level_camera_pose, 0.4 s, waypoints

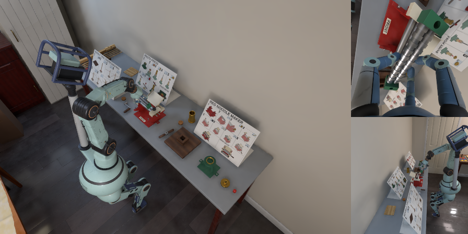R -264 1149 1169, 25 90 36, 68 -42 60, 32, tips 0 -31 147, 15 13 144, -16 13 144. Base. Camera 1396, -1 76 65, 100 2 0
R434787542525590536568458560032t500500500i500500500m500500500 B500500500

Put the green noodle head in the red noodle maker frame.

R434787542525590536568458560017t500513495i496493497m505493496 B495526499
